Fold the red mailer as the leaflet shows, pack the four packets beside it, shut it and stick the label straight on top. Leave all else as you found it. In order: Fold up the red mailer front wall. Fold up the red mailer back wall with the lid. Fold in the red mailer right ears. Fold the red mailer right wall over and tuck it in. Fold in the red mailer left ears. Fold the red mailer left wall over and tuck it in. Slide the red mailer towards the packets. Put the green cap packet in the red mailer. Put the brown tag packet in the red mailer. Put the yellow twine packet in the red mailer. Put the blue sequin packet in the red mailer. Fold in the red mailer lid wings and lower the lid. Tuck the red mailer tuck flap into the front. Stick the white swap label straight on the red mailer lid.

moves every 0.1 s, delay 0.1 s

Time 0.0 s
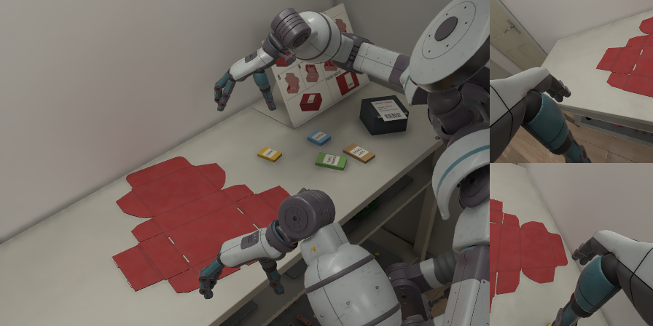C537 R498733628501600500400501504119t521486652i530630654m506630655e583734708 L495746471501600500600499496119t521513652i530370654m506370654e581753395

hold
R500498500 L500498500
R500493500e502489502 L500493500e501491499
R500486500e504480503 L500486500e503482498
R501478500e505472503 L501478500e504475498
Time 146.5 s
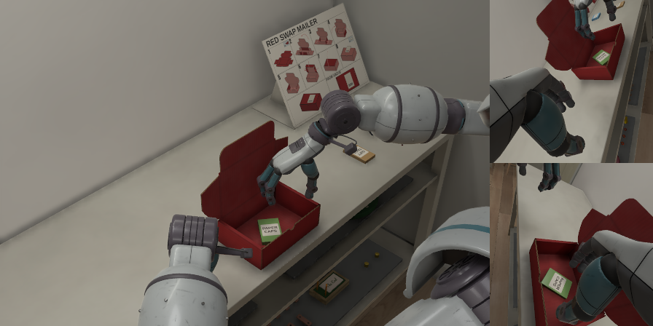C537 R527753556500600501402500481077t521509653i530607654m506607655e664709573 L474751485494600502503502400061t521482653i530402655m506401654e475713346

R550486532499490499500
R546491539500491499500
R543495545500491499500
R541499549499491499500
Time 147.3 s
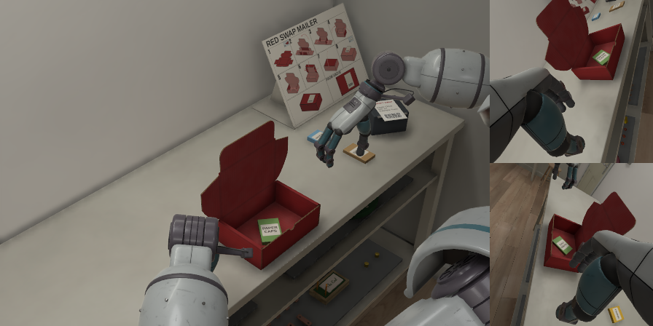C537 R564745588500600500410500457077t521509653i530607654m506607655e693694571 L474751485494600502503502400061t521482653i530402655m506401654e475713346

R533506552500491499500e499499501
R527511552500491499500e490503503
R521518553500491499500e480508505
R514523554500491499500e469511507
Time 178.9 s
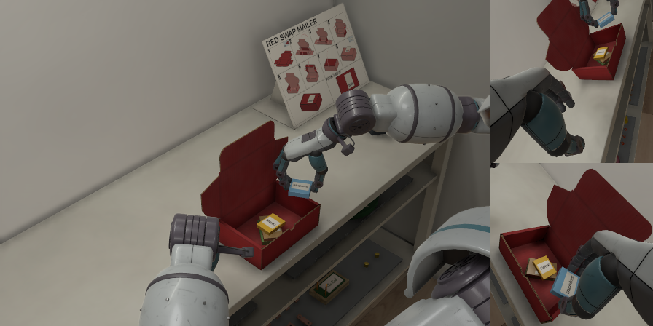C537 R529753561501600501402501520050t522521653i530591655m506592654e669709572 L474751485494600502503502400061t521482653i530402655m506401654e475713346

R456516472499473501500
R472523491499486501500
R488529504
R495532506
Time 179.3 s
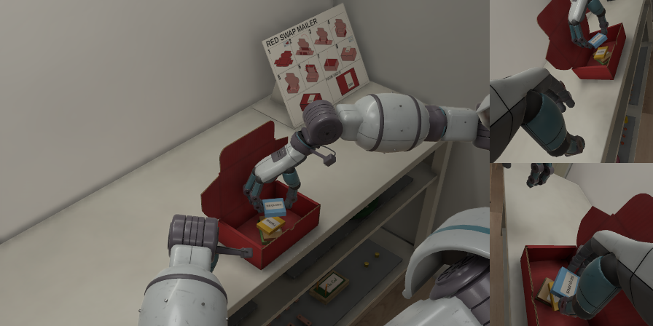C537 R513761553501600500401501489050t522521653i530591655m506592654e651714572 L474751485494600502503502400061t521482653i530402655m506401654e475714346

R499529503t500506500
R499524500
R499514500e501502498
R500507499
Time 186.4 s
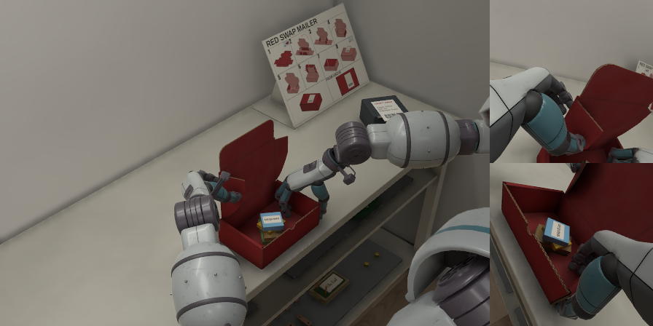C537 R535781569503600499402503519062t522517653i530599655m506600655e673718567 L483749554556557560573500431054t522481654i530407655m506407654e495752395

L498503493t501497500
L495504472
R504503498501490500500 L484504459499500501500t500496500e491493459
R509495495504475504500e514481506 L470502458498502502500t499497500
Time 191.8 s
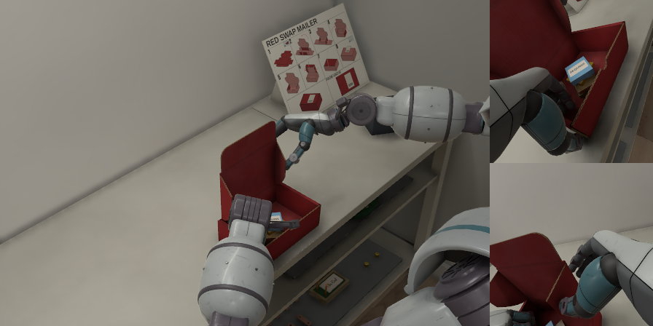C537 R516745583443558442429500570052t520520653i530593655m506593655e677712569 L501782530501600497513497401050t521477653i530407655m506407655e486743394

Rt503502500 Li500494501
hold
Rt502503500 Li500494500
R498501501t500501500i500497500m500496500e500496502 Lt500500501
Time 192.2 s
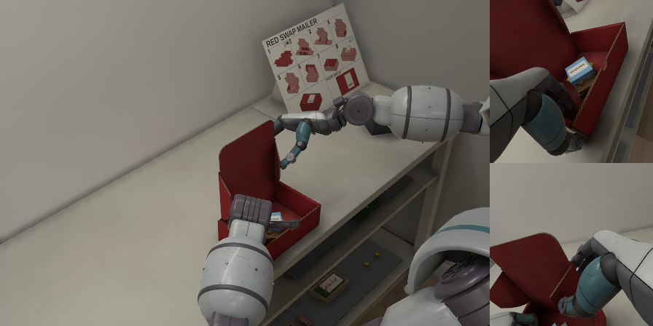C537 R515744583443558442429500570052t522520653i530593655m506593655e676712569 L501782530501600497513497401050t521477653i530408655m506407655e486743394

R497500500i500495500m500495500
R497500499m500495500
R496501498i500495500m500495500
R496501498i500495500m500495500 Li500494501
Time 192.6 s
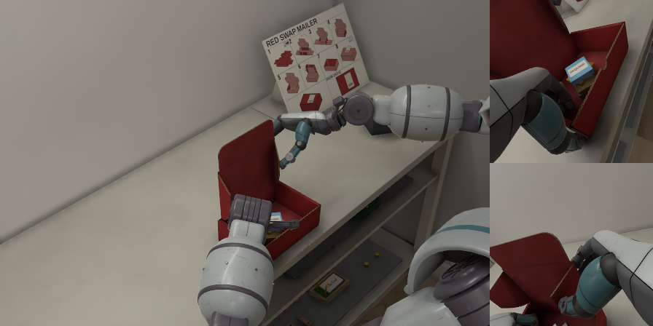C537 R515744582443558442429500570047t521521653i530589655m506589655e676711570 L501782530501600497513497401050t521477654i530407655m506407655e486743394

R496500499i500495500m500495500
R497500499i500495500m500495500 Li500493500
R497500499i500495500m500495500
R496501498t501500500i500495500m500495500 Lm499500499
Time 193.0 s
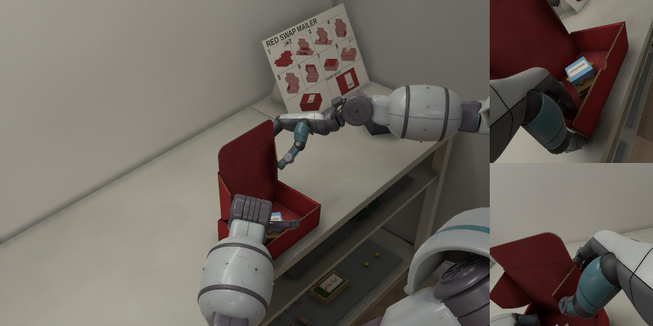C537 R514744581443558442429500570040t521521653i530582655m506582655e675711570 L501782530501600497513497401050t521477654i530407654m506407655e486743394

R496501498i500495500m500495500 Lm499500500
R496501498i500495500m500495500
R497500499i500495500m500495500 Li500494501
R497500499i500499500m500494500
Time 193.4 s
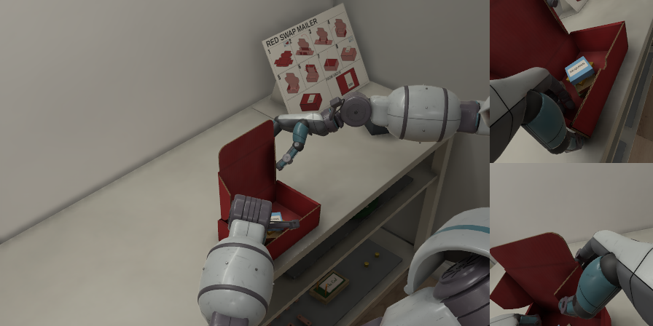C537 R513744581443558442429500570036t521520653i530577655m506577655e674711570 L501782530501600497513497401050t521477654i530407654m505407654e486743394

R497500499t501508499i500497499m500498499 Li500494502
R496500498t502520497i500491497m500497498
Rt503529494i500485494m500494496
R497501498t503527494i500484494m500492496
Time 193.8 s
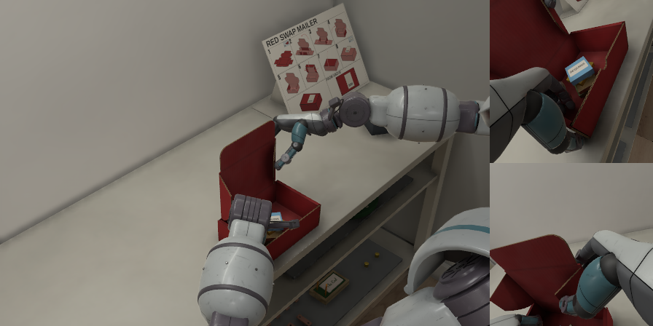C537 R512743580443558442429500570022t521530652i530571653m506573654e674711570 L501782530501600497513497401050t521477654i530407655m505407654e486743394

R497500499t502520495i500484494m500491497 Lm501500500
R497500499t501512497i499485495m500493498
R496500499t501513497i499485495m500493499
R497500498t501516496i499485495m501492498 L499504497500506502500
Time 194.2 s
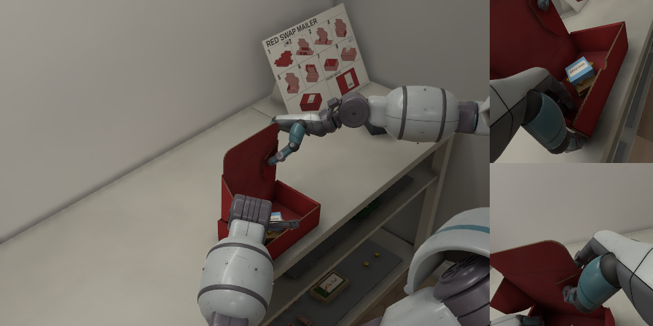C537 R511743579443558442429500570004t522541650i530564652m506567652e673711570 L501782530501600497513497401050t521477654i530407655m506406654e486743394

Rt502518495i500484494m501491498 L497495492505517504500e488486483
R498504498t502520494i500483494m501490497 L499479487507522505500
R498508499t501519495i499485494 L504457485506518505500i500501499
R500509499t500515496i498488495m500493497 L510449482504508500500i500505499
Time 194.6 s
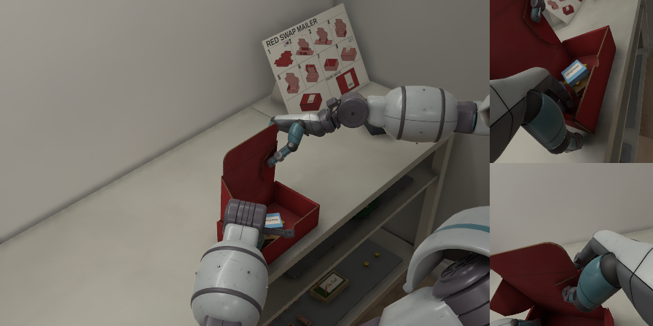C537 R510743579443558442429500570003t522540652i531562653m506564654e673711570 L500779528496600503495503400053t521477654i530401656m506406654e482738389

Rt499519494i496488494m500493496 L510454479503497492500i500505499
Rt500522493i499485494m500491496 L503466475502486484500
Rt500523492i499485493m501491495 L495475474502479477500
L484483477502474473500
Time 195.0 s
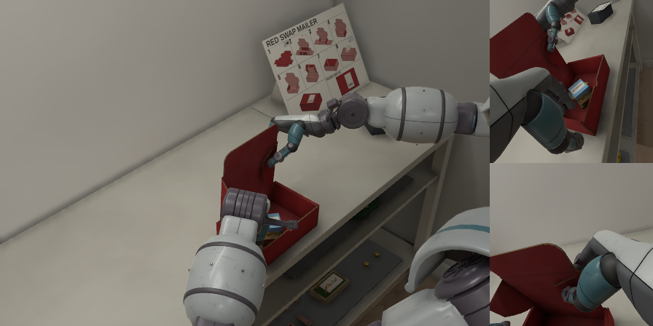C537 R510743579442557442429500570003t522539652i528562653m506564654e673712570 L503760520504600509497509400051t521477654i530406655m506406654e479733380

Ri502485493m501491495 L472488482503473472500
L462491489503473473500e507501470
R500509500 L457492494504474473500e507502476
L457492506507476474500e509508488
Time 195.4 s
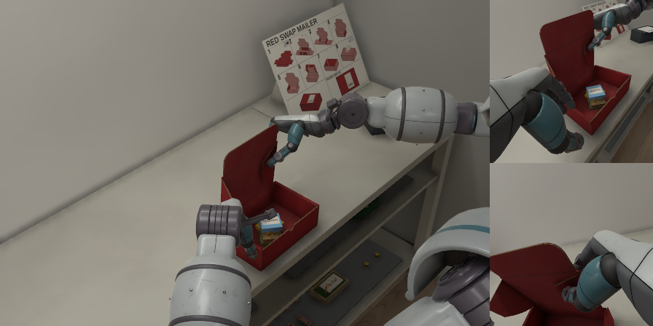C537 R510743579442557442429500570003t523539652i530561653m506563654e673712570 L495754513535592519535506407050t521477654i530406655m506406654e482734367

L457493521512479477500
Rt498522492i498486493m501490494 L458493534515482479500
L459493541516484481500
L467494547513487485500
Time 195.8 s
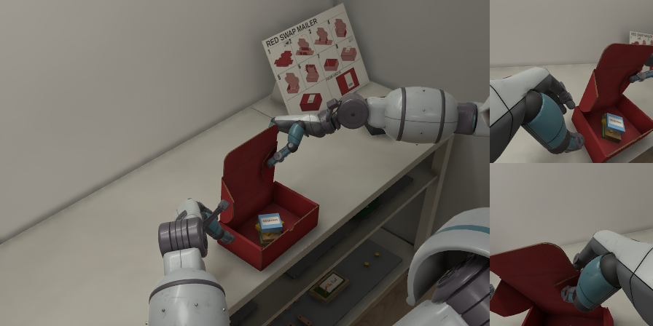C537 R510743579442557442429500570003t523539652i530561653m506563654e673712570 L479749521554572544562501422050t521477654i530406655m506406654e486740367

L482494555508492492500
Rt497522493 L495496548503496497500
L500498528
hold
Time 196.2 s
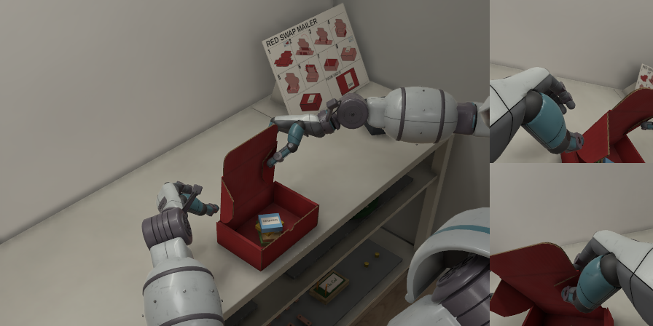C537 R510743579442557442429500570003t523539652i529561653m506563653e673712570 L471746541558557558571499430050t521477654i530406655m506406654e489746384

hold
hold
Rt497522493i500486494m501489494
hold
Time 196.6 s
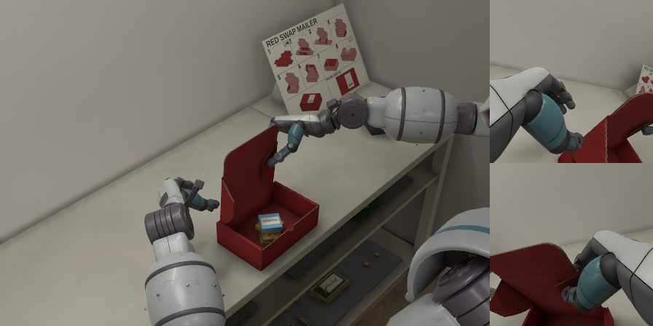C537 R510743579442557442429500570003t522539652i529561653m506563653e673712570 L470746542557557559572500431050t521477654i530406655m506406654e489746386

hold
L500502501
hold
hold
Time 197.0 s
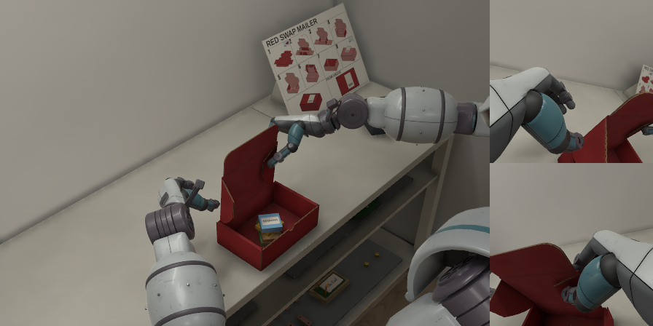C537 R510743579442557442429500570003t522538652i530561653m507563653e673712570 L471746542557557559572500431050t521477654i530406655m506406654e489747386

L499501501
hold
L501501501
L510502498
Rt496523492i499488494m500488493 L520504496
L526505498
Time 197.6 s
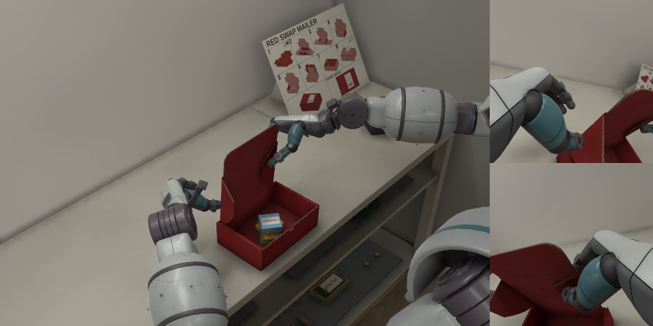C537 R510743579442557442429500570003t522538652i530561653m507563653e673712570 L473747542557557559572500430050t521477654i530406655m506406654e490747385

L525503504
L522502513
R501508499501499500500 L518501519500500501500t500501499
R504508496504496503500 L515499513501499505500
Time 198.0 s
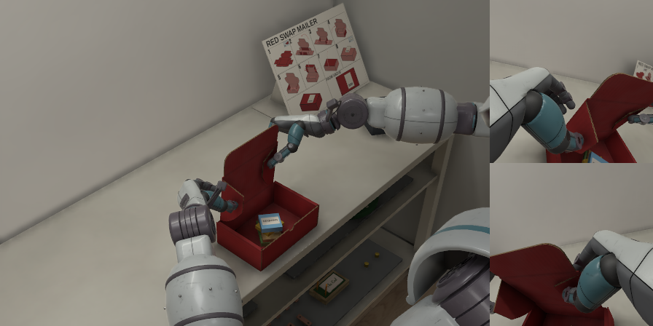C537 R510743579442557442429500570003t521538652i529561653m506563653e673712570 L483747544557557559572500431050t521477654i530406655m506406654e493751385

R509509492507493507500 L512498500501497510500
R514510487510492510500 L512500488502497514500t501500500
R517512485512492511500 L514504483502498515500e511508477
R517514485514493511500 L515510481503498516500t502499500e514510474
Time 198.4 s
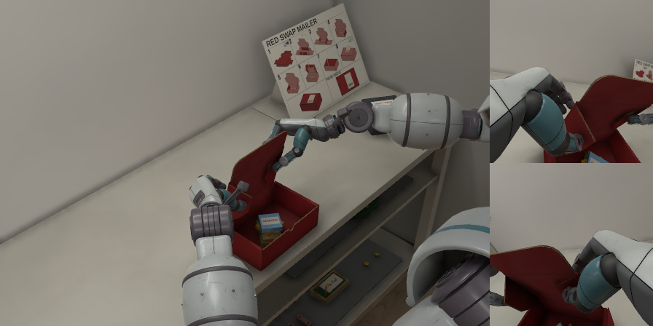C537 R515744574441557443423481561003t521538652i528561653m506562652e678716566 L488748542544565562573515433051t520478653i530406655m506406654e498754382

R517516485514493511500 L514512482503498517500
R516518486513494510500 L513515484502498516500
R515518488512494509500 L509512485501498514500
R512518491511495508500i501490496m501487492 L494504479497497509500
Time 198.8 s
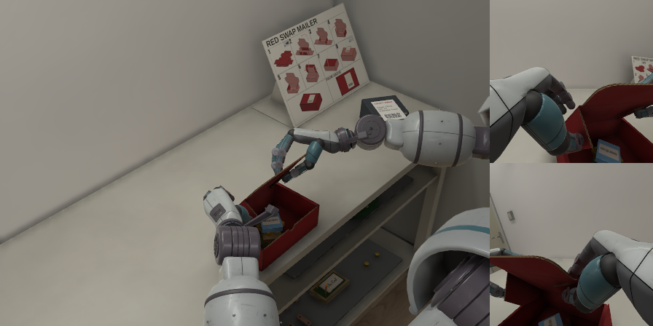C537 R520748569437559449423461551003t520537652i529560652m506563652e684724561 L492752536529570565570531436051t521478653i530406655m506406654e503758375

R510518493510495507500 L479492473493497505500t501499501
R508517494508496505500 L478476474487496504500
R506516494507496504500i499493497 L491466482482495505500t499500500
R504513497 L508458494477495507500e464474540
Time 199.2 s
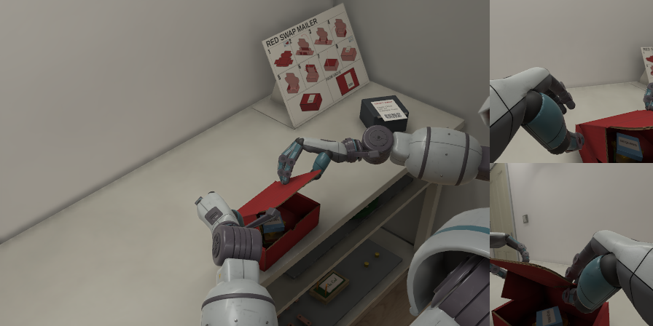C537 R523751567433559455426447540004t520536653i531559652m507564652e687736551 L486747525519579558570530436050t522477654i530406655m506406654e501755368

L521459506475494509500e465474564
R500508500499499498500 L531466520476495510500e473477583
L537478531479496510500e487482591
L540489539483497509500e498485589
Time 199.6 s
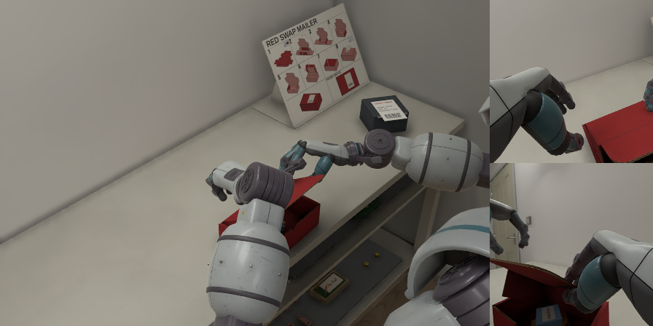C537 R524752566432559456427443538004t519536653i530559653m507564652e687740547 L494733527505595532572519434051t521477653i530406655m506406654e489746390

L541497542486497508500e507487582
L542504543487498507500e514488576
Rt500525492m500485492 L539504541489499507500e517487567
L527508528493499504500e513493542
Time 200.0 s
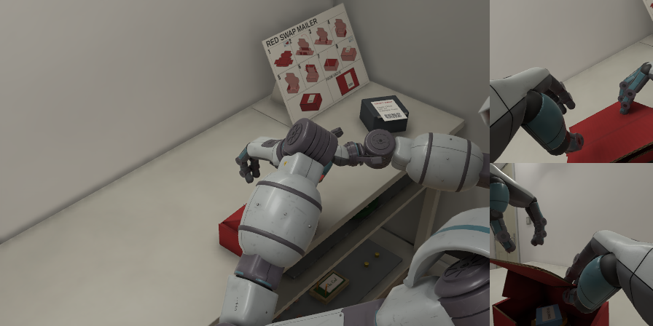C537 R524753566432559456427443538004t519536653i530559653m507564652e687740547 L510732542493599514573515433051t521477653i530406655m506406654e491741423

L513512512
L504515502499500500500
R499506500 L503514501
L502510502
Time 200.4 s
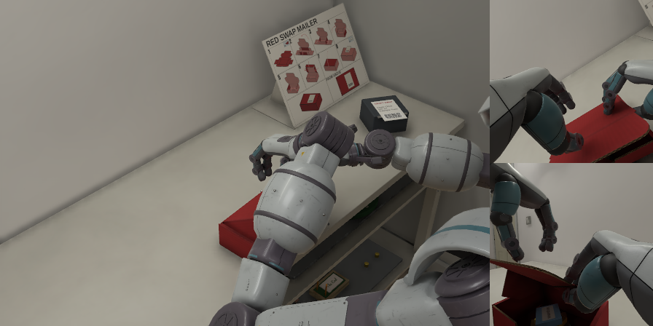C537 R524753566432559456427444538004t520537653i530559653m508564652e687740547 L516737547490599509573514433051t521477653i530406655m506406654e495740433

hold
hold
Rt501525492i499494497
hold
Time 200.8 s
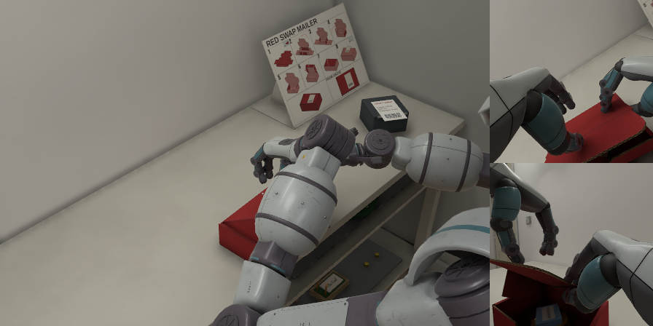C537 R524753566432559456427444538004t520537653i530559653m508564652e687740547 L516738547490599509573514433051t521477653i530406655m506406654e496741433

hold
Rt501519495i499495498m499488494 L503499500500498500500t500502500i500498500m500498500
Rt500507498i500498499m499496498 L505497500500497500500t500506500i500495500m500495500
Rt500499500i501500500m500501500 L504498501500497500500t500509500i500492500m500491500
Ri501501500 L499499503t500511500i500490500m500489500
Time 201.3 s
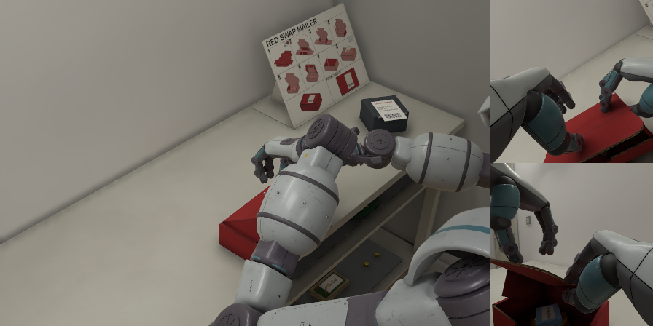C537 R524753566432559456427444538005t520536653i529560653m508564652e687740547 L518738547490599509574514435054t521479653i530405655m506405654e497741434

Ri500501500m500501500 L497500503t500511500i500489500m500489500
R501503502t500500499i500501500m500501500 L496500503t500509500i500491500m500491500
R510502512t500498500i500503500m500503500 L497500502
R520502524499501499500t501495500i500511501m500510501e511493501 L497500502t500504500
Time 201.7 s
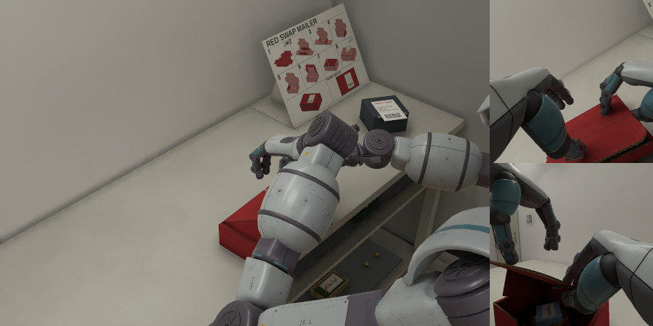C537 R524754566433559455425445538010t520534653i530562653m508567652e687740548 L517737548490599509575514436079t521491653i530392655m506392654e497741435

R527500538493505494500t501493500i500518501m500512500e518478510 L498500502t500503500
R525498546486509489500t502494500i499521500m498514501e518462522 L498500503
R510499554482511486500t501499501i499513501m498509502e503458530 L498500503
R492504555482508485500t501503501i500505501e480466532 L498502501t501501500
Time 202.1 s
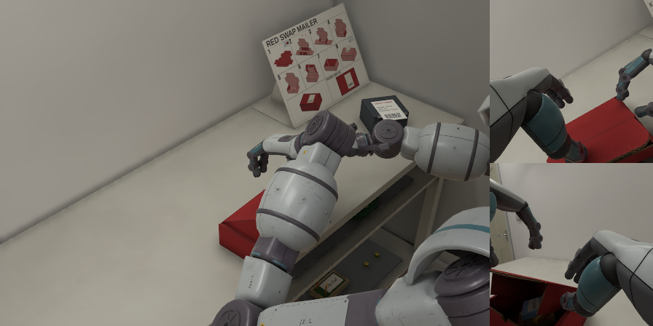C537 R533754579435560453424455547031t521527653i530578654m508579653e693732551 L516737549490599509575514436085t521495653i530390655m506389654e497740435

R472513548485498485500t500504500i500500501m499501501e447486529 L503510497501500501500
R460521537487488485500t500504500 L508519492502500502500
R456524523490483486500t500503500 L510524491
R459521515492483489500t500503500 L509522492502500502500
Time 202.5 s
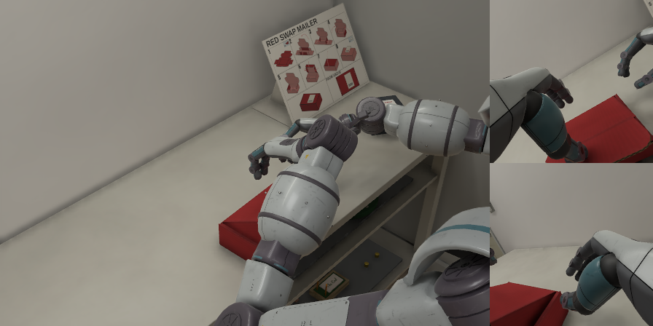C537 R526759598448559439417482553033t521530653i530584655m506583655e674725563 L517740548488599510575515436086t521496653i530390655m506389654e497742433

R461520507494484491500 L508520493e503509486
R461520491496488493500 L509523493502500502500t500499500e503509484
R459518474498493495500 L508527493502500502500e503510483
R460520460 L507528494502500502500
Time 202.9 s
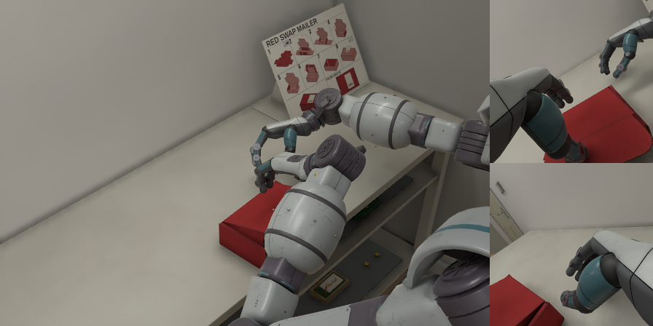C537 R511766600470557423406498535030t522533653i530583655m506583655e639724566 L520749545486598512575519436085t521495653i530390655m506389654e499746428

R463517456 L505523496502500502500
R474511459e497511492 L503513498
R486508465e506508496 Lt500501500
R496504480 L500501500
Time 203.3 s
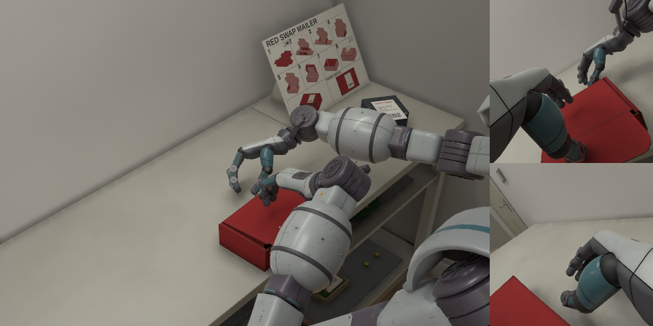C537 R496773584474557422405501532030t522533653i530583655m506583655e631728562 L523758543483598515574522437084t521494653i530390655m506389654e501750422

R499502492
R500500500
Lt500501500
Lt500501500
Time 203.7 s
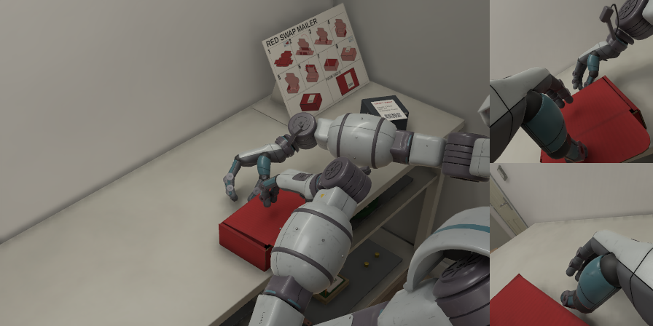C537 R495774579473557423405500533030t522533653i530583655m506583655e633730561 L523758543483598515574522437085t521494653i530390655m506389654e501750422

hold
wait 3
R501500500 L500500499
L500499499
hold
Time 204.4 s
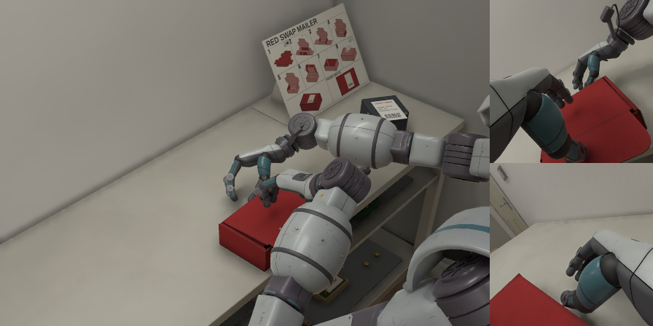C537 R495774579473557422405500533030t522533653i530583655m506583655e633730561 L523758543484598515574522437085t522495653i530390655m506389654e500750422

hold
hold
L502511504493500492500
L504520508488500486500
L505522507492500491500
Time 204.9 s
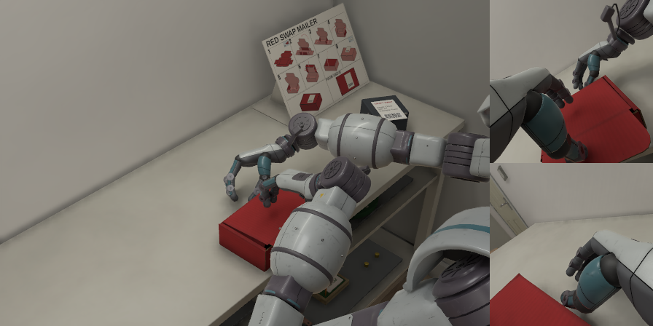C537 R495774579473557423405500533030t522533653i530583655m506583655e633730561 L523759543487598512575518436085t521495653i530390655m506389654e501750423

L505517503501500502500
L503513499508500510500e499505486
L501512499512500513500e497505482
L498514501513500514500t502499501e498506481
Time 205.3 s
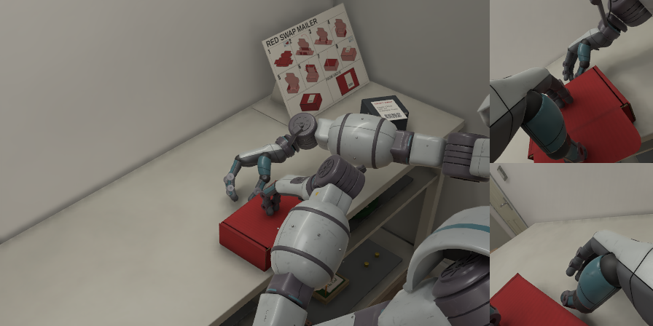C537 R495774579473557422405500533030t522533653i530583655m506583655e633730561 L525765545490599509575513436086t520496653i530390655m506389654e504752424

L497515503511500514500e500506483
L497511503507500510500t502499501
L499507500504500505500
L506505493503500503500t503497501
